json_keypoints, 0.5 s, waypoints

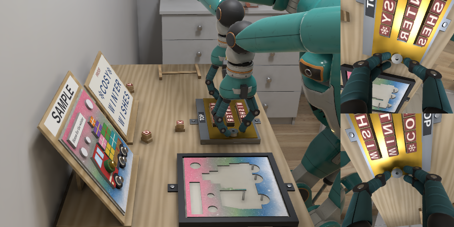R 404 -25 892, 1 0 -100, 95 -32 1, 26, tips 0 -22 145, 12 21 146, -12 21 146. L 439 163 891, 1 -1 -100, -100 -3 -1, 26, tips 0 22 145, 12 -21 146, -12 -21 146. Base. Camera 759 965 1408, -17 -86 -49, -98 20 -1
{"right": {"points": [402.5, -25.3, 1012.3, 381.7, -17.8, 892.1, 425.6, -32.8, 892.6], "thumb": [0.0, -22.4, 145.2], "index": [11.5, 20.9, 146.0], "middle": [-11.5, 21.3, 146.0]}, "left": {"points": [438.6, 163.7, 1011.0, 416.3, 161.9, 890.8, 462.3, 163.3, 891.1], "thumb": [0.0, 22.0, 145.0], "index": [11.5, -21.2, 146.5], "middle": [-11.5, -21.1, 146.0]}, "base": [0.0, 0.0, 0.000]}

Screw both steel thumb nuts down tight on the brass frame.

{"right": {"points": [403.0, -27.1, 1012.0, 388.5, -44.2, 891.9, 419.0, -9.3, 892.2], "thumb": [0.0, -22.1, 145.1], "index": [11.5, 20.6, 146.0], "middle": [-11.5, 21.5, 146.0]}, "left": {"points": [438.9, 161.8, 1011.3, 431.7, 139.1, 891.4, 447.9, 182.4, 891.2], "thumb": [0.0, 22.4, 145.0], "index": [11.5, -21.1, 146.4], "middle": [-11.5, -21.4, 146.0]}, "base": [-0.3, 0.1, 0.000]}
